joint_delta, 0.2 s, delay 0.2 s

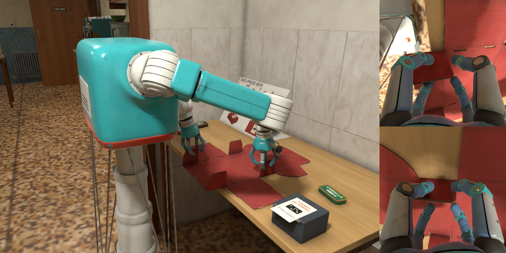R joints 63 34 -79 81 66 -66 -72, 505 -146 61, 15 6 -99, -69 72 -6, 41, tips 0 -27 123, 26 0 123, 0 28 123, -28 0 123. L joints 39 29 -72 120 30 -94 -48, 312 84 65, 25 -6 -97, 70 70 14, 41, tips 0 27 123, 27 0 123, 0 -28 123, -27 0 123. Torso joints 528. Base. Camera -232 -997 607, 41 85 -34, 90 -43 -1

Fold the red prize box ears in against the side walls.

R501500500499500500499485t500508500i491500500m500492500r508500500 L500501500501500500500485t500492500i492500500m500508500r508500500 B500500500
